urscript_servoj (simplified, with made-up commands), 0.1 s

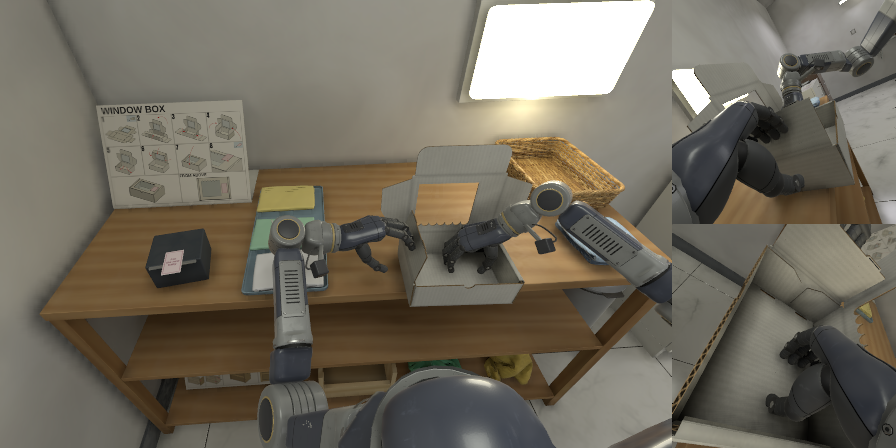R joints 26 61 -61 78 77 -78 -39, 526 -35 797, 1 0 -100, 20 98 1, 52, tips 15 15 124, 21 83 125, 4 82 125, -13 85 122, -28 87 109. L joints 45 46 -39 76 107 -91 -58, 497 152 883, -2 -66 -75, -23 73 -64, 60, tips 15 -10 125, 22 -85 125, 4 -84 126, -12 -85 122, -27 -87 109. Torso joints 435. Base. Camera 11 299 1400, 76 -3 -65, -6 -100 -2
right: servoj([0.4518, 1.0607, -1.0689, 1.3533, 1.3403, -1.3663, -0.6843])
right: rq_move(116)
right: set_thumb([0.015, 0.015, 0.124])
right: set_index([0.021, 0.083, 0.125])
right: set_middle([0.004, 0.082, 0.125])
right: set_ring([-0.013, 0.085, 0.122])
right: set_little([-0.028, 0.087, 0.109])
left: servoj([0.7864, 0.8056, -0.6837, 1.3185, 1.8618, -1.5940, -1.0193])
left: rq_move(97)
left: set_thumb([0.015, -0.010, 0.125])
left: set_index([0.022, -0.085, 0.125])
left: set_middle([0.004, -0.084, 0.126])
left: set_ring([-0.012, -0.085, 0.122])
left: set_little([-0.027, -0.087, 0.109])
set_torso([0.435])
set_base([0.000, 0.000, 0.0000])

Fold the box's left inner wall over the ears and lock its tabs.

right: servoj([0.4548, 1.0390, -1.0842, 1.3387, 1.3285, -1.3573, -0.7052])
right: rq_move(103)
right: set_thumb([0.015, 0.012, 0.124])
right: set_index([0.021, 0.083, 0.126])
right: set_middle([0.004, 0.084, 0.125])
right: set_ring([-0.013, 0.084, 0.121])
left: servoj([0.6907, 0.8568, -0.7062, 1.2602, 1.8438, -1.6094, -1.1155])
left: rq_move(95)
left: set_index([0.021, -0.086, 0.125])
left: set_middle([0.004, -0.084, 0.125])
set_torso([0.434])
set_base([0.000, 0.000, -0.0001])
